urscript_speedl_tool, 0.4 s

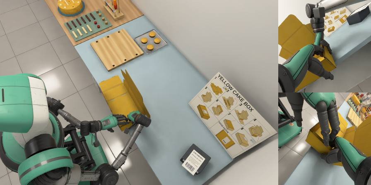R -38 1180 427, 9 99 -10, -59 13 80, 5, tips 17 41 124, 20 62 125, 4 60 125, -13 58 122, -27 58 109. L -123 1140 396, 39 91 15, -83 42 -37, 96, tips 15 7 124, 21 -105 124, 4 -101 125, -13 -102 122, -27 -100 105. Base. Camera 1965, 0 88 48, 100 1 0

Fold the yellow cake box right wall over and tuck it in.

speedl(in_tool([0.000, 0.000, 0.000, 0.00, 0.00, 0.00]), a=5) # right
rq_move(255) # right
set_thumb([0.000, 0.000, 0.000]) # right
set_index([0.000, 0.000, 0.000]) # right
set_middle([0.000, 0.000, 0.000]) # right
set_ring([0.000, 0.000, 0.000]) # right
set_little([0.000, 0.000, 0.000]) # right
speedl(in_tool([-0.026, -0.023, -0.088, 0.00, 0.00, 0.00]), a=5) # left
rq_move(75) # left
set_thumb([0.000, -0.033, 0.000]) # left
set_index([0.005, -0.038, -0.007]) # left
set_middle([0.000, 0.030, 0.000]) # left
set_ring([0.000, 0.039, 0.000]) # left
set_little([0.001, 0.033, 0.013]) # left
set_base([0.000, 0.000, 0.000])
